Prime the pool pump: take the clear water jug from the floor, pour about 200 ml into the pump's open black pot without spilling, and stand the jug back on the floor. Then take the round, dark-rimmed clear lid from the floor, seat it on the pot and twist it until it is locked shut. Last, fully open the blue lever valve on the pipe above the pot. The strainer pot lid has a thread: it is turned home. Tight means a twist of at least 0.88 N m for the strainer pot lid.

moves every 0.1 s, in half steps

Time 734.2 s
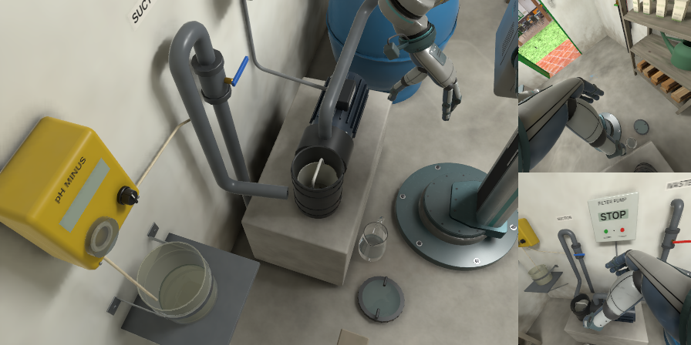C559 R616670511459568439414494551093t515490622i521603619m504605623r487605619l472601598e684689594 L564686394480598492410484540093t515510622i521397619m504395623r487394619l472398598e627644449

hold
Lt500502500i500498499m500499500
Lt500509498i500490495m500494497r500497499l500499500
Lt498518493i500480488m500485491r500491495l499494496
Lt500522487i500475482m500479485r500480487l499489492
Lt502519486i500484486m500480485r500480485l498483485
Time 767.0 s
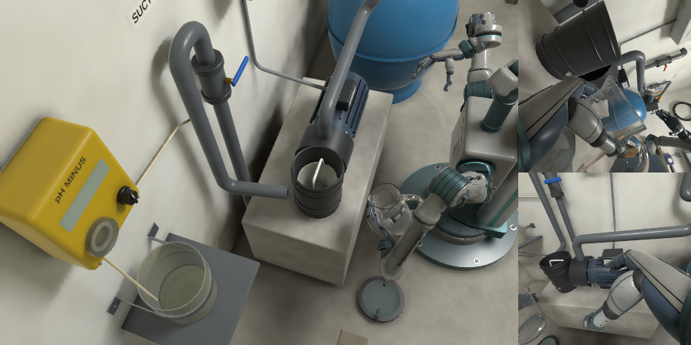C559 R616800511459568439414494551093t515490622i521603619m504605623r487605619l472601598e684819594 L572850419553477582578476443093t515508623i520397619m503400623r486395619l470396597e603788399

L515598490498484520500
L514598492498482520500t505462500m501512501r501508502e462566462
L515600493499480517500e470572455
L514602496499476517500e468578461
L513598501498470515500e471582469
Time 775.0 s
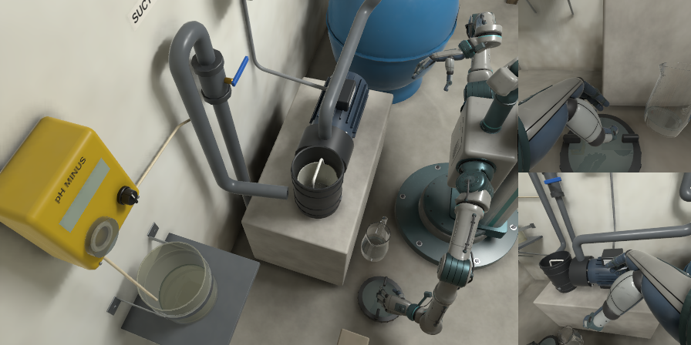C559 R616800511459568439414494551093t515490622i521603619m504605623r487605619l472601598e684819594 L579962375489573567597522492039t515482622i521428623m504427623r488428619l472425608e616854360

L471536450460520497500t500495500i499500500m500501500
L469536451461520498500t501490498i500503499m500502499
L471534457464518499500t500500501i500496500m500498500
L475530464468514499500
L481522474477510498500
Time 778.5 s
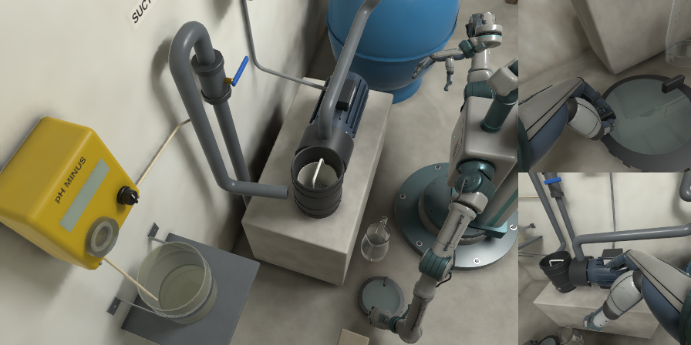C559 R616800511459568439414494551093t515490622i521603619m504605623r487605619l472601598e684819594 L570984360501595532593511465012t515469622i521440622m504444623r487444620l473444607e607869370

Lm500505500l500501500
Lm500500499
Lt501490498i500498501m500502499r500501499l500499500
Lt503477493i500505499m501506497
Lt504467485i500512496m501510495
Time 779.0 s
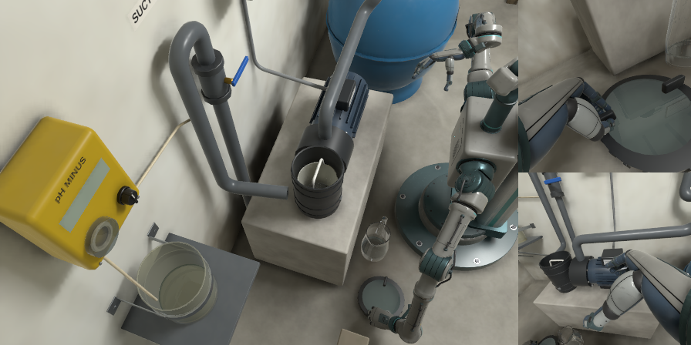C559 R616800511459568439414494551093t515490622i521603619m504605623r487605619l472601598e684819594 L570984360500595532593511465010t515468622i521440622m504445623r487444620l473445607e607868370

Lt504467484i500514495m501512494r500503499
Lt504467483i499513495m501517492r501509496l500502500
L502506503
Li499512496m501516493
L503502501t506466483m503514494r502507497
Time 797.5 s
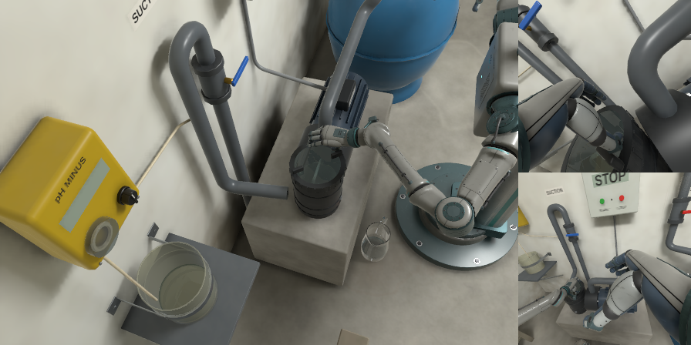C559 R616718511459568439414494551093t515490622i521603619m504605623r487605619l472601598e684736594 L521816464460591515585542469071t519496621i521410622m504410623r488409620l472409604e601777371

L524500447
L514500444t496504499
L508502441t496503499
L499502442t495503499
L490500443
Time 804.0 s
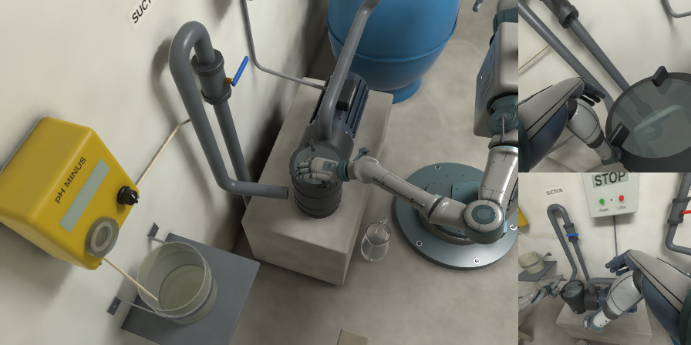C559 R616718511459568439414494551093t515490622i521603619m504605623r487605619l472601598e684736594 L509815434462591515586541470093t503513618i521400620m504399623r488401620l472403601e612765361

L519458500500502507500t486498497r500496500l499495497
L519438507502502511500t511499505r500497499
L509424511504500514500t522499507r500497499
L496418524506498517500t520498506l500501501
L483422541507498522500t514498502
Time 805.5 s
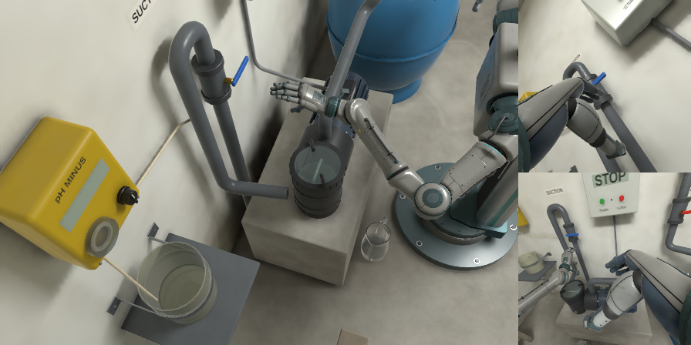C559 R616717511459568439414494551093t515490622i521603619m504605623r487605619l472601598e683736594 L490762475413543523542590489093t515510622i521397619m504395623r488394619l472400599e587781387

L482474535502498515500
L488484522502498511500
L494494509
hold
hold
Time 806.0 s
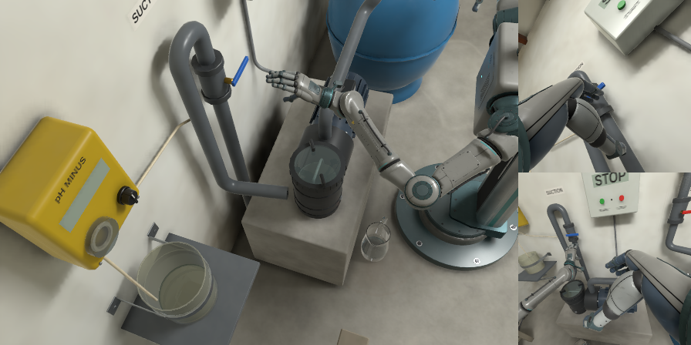C559 R616718511459568439414494551093t515490622i521603619m504605623r487605619l472601598e684736594 L487758480409535523534593491093t515510622i521397619m504395623r488394619l472400599e583783394

hold
hold
hold
hold
hold
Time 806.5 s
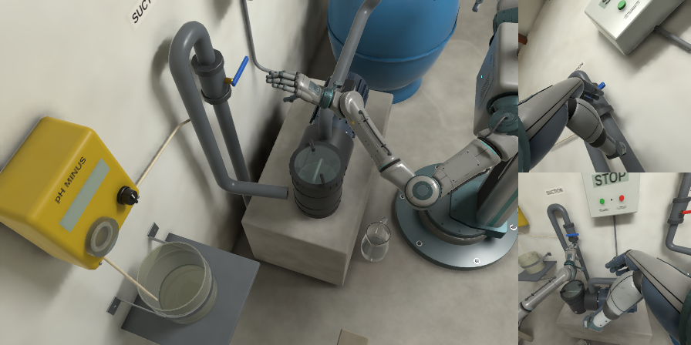C559 R616717511459568439414494551093t515490622i521603619m504605623r487605619l472601598e684736594 L487758480409535523534593491093t515510622i521397619m504395623r488394619l472400599e584783393

L500502500
hold
hold
hold
L491498501
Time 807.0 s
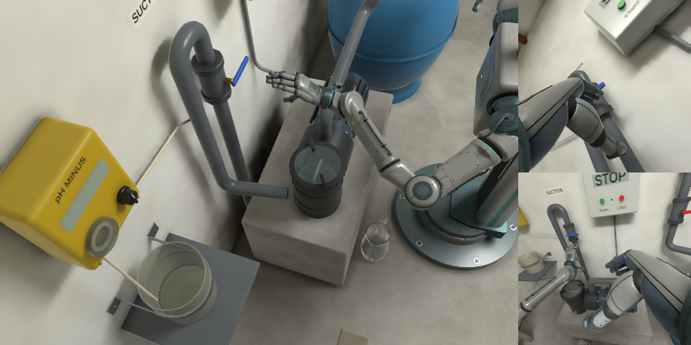C559 R616717511459568439414494551093t515490622i521603619m504605623r487605619l472601598e684736594 L487758480409536523534593491093t515510622i521397619m504395623r488394619l472400599e584783393

L479496504
L462492507
L447488510
L440486509501500502500e480496543
L444486512e481498545
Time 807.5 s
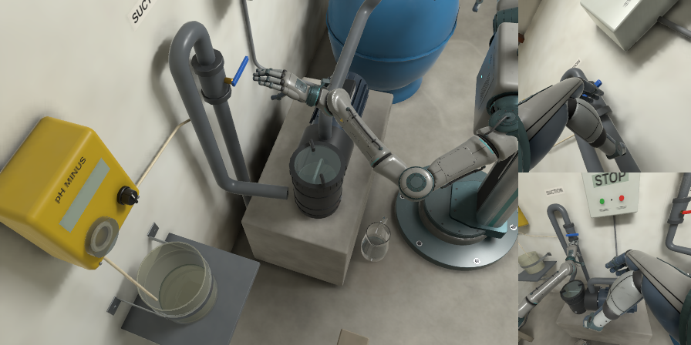C559 R616717511459568439414494551093t515490622i521603619m504605623r487605619l472601598e684736594 L476756482409535523534594492093t515510622i521397619m504395623r488394619l472400599e580781401

L455478511506500499500
L473470510511500498500
L487476506
L497484502504500500500
L501482506517502497500
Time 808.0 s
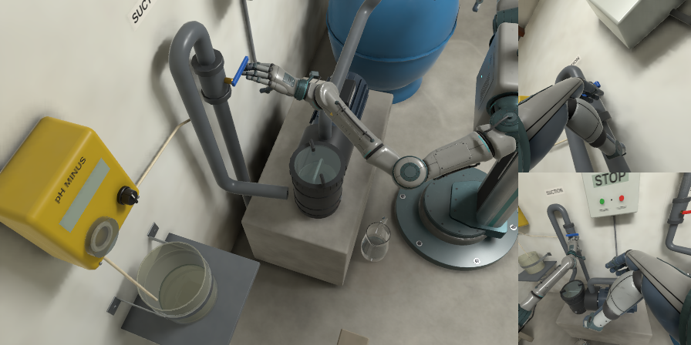C559 R616717511459568439414494551093t515490622i521603619m504605623r487605619l472601598e684736594 L469750484410535525535593497093t515510622i521397619m504396623r488394619l472400599e576779408

L505472511529504494500e494486509
L504466514535504492500m500496499
L505462511537504491500m500494498
L503464508537506491500m500492498e495488510
L501464506535506492500m500491498e494484509
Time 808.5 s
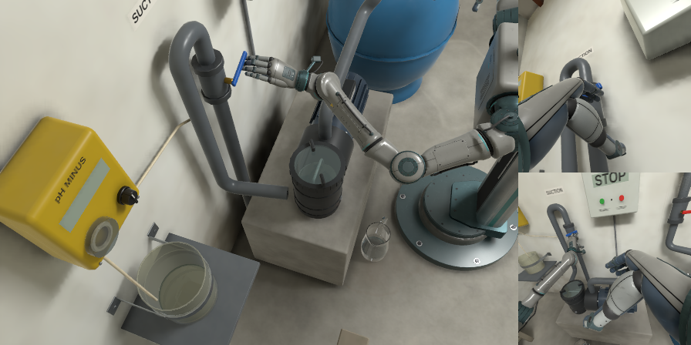C559 R616718511459568439414494551093t515490622i521603619m504605623r487605619l472601598e684736594 L470742488414531540543587524093t515510622i521397619m504400623r488394619l472400599e575776411

L502466503535504492500m499490498e495488510
L500466500535504492500m499490498e495484508
L499464498535504492500e495476503
L499466494535504492500m499491498
L497466492537504491500m499492498e497480502
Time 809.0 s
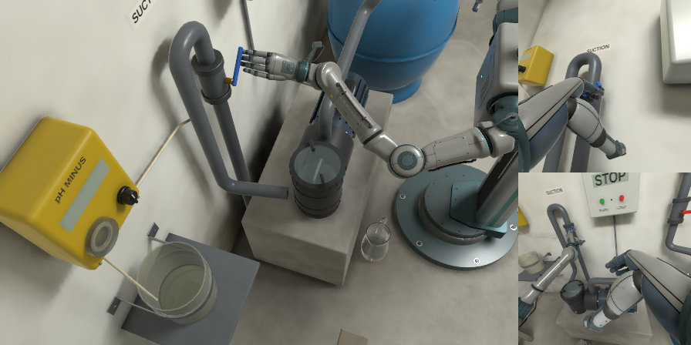C559 R616718511459568439414494551093t515490622i521603619m504605623r487605619l472601598e684736594 L471732489418522553551571549093t515510622i521397619m504396623r488394619l472400599e574772413

L496468490536504489500e497480502
L496468486536504489500m499493498
L495470484537504491500e498486501
L494470483537504491500e497480499
L493472481535504492500e497482499
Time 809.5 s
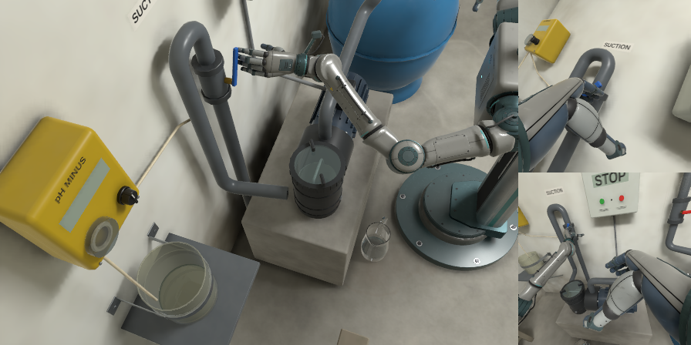C559 R616717511459568439414494551093t515490622i521603619m504605623r487605619l472601598e684736594 L470723487422509562559545567093t515510622i521397619m504394623r488394619l472400599e573767414

L492474479534506490500e498482497
L491476478536506489500m499494498e500482493
L490478473537504491500e498484497
L489482474535504492500m499495498e500484493
L490484476530504491500
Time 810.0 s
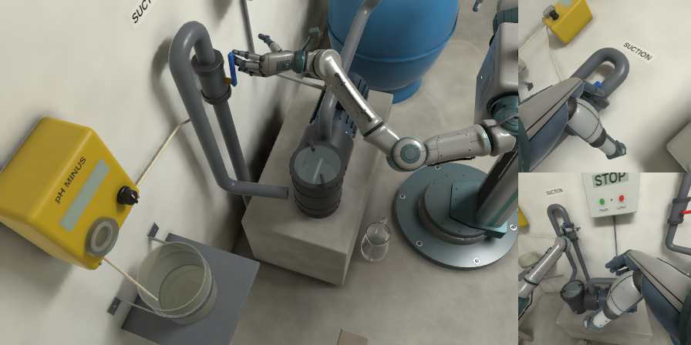C559 R616717511459568439414494551093t515490622i521603619m504605623r487605619l472601598e684736594 L469715482426493566565516574093t515510622i521397619m504394622r488394619l472400599e573762413

L492490479524504492500m499495499
L492494484518502496500m500495499
L492498486514500496500
L493502488
hold
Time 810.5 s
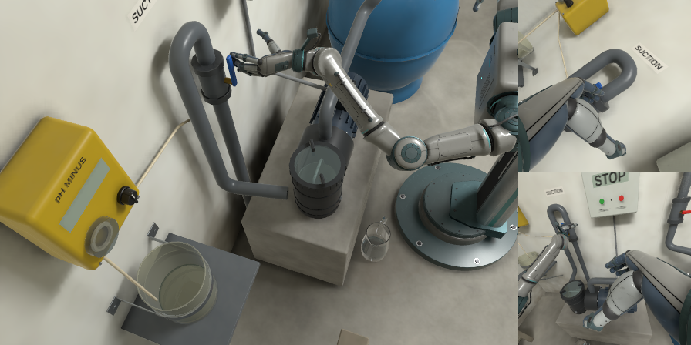C559 R616717511459568439414494551093t515490622i521603619m504605623r487605619l472601598e684736594 L469712479426485566567501575093t515510622i521397619m503397623r488394619l472400599e572761413

Lm501491498
hold
Lm501490498
L497508495496500500500m501489497
L503510501491500501500
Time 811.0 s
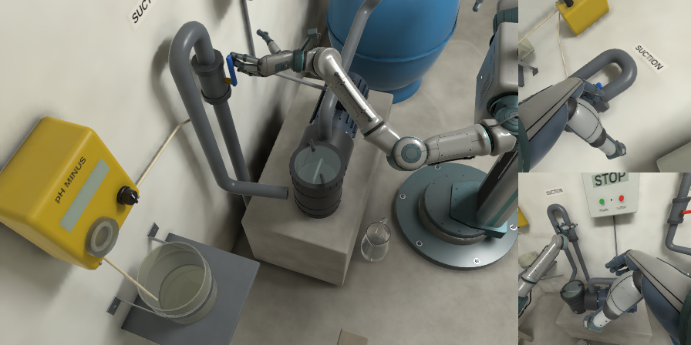C559 R616717511459568439414494551093t515490622i521603619m504605623r487605619l472601598e684736594 L469712479427486566567502574093t515510622i521397619m504396623r488394619l472400599e573761412

L514516508483498503500m501490497
L530520514478496507500m500492498
L552522512474498507500m500499500
L571524505471498506500m499506502e515508448
L581526497471496506500m499508502e518510446
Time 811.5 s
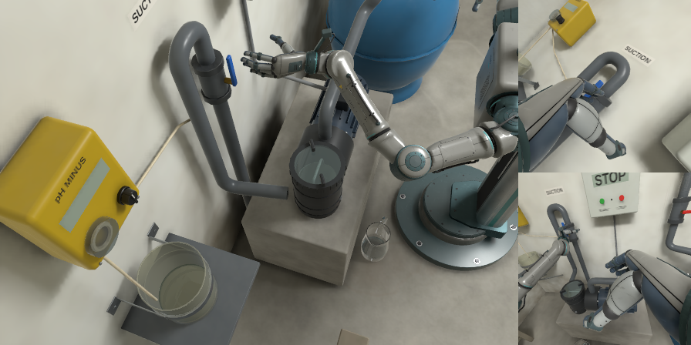C559 R616718511459568439414494551093t515490622i521603619m504605623r487605619l472601598e684737594 L480717481425495566564520574093t515510622i521397619m504389621r488394619l472400599e575763404

L584528495471496506500e522506444
L586528494469498507500e525500442
L583526493471498506500e525500449
L575522495474496504500
L564522497477498505500
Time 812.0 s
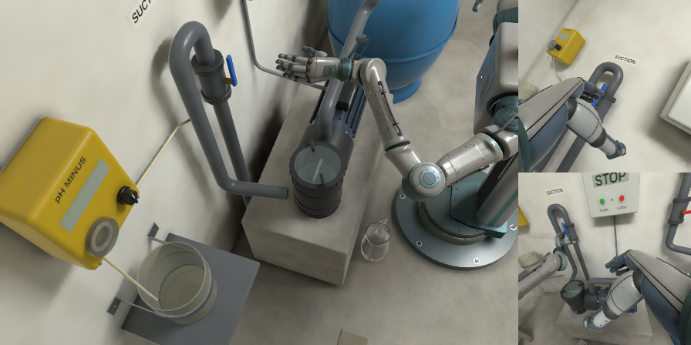C559 R616717511459568439414494551093t515490622i521603619m504605623r487605619l472601598e684736594 L502724479422507563559543568093t515510622i521397619m504395623r488394619l472400599e581763390

L546516497483500503500
L527510497489500502500
L512504500
hold
hold
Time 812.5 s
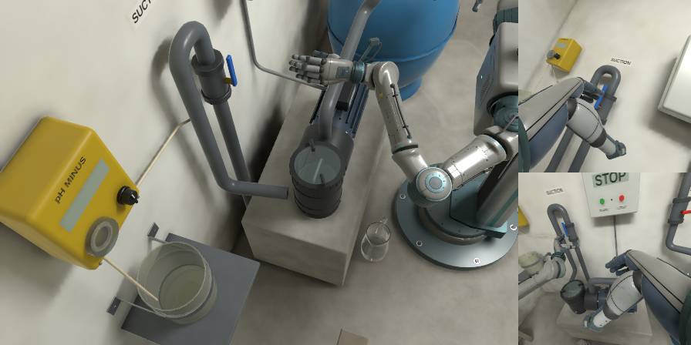C559 R616717511459568439414494551093t515490622i521603619m504605623r487605619l472601598e684736594 L509727479422511562558550564093t515510622i521397619m504395623r488394619l472400599e583762387

L500500500
hold
hold
hold
hold
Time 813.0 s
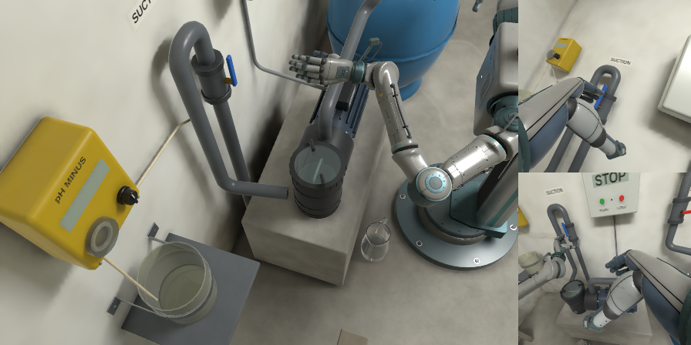C559 R616717511459568439414494551093t515490622i521603619m504605623r487605619l472601598e684736594 L509727479422511562558550564093t515510622i521397619m504395623r488394619l472400599e583762387

hold
hold
hold
hold
hold
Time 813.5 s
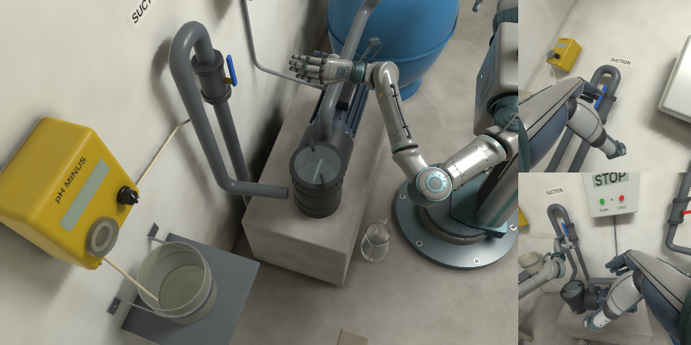C559 R616717511459568439414494551093t515490622i521603619m504605623r487605619l472601598e684736594 L509727479422511562558550564093t515510622i521397619m504395623r488394619l472400599e583762387

hold
hold
hold
hold
hold
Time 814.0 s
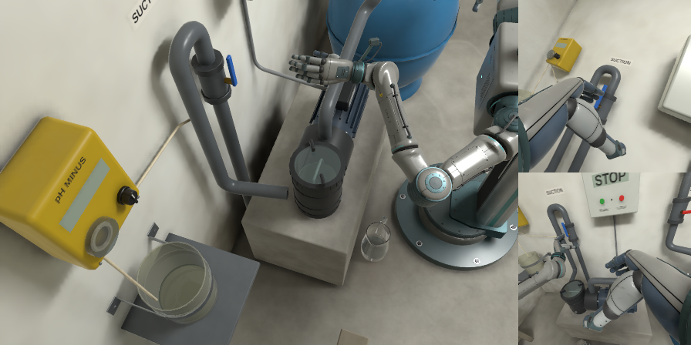C559 R616717511459568439414494551093t515490622i521603619m504605623r487605619l472601598e684736594 L509727479422511562558550564093t515510622i521397619m504395623r488394619l472400599e583762387

done
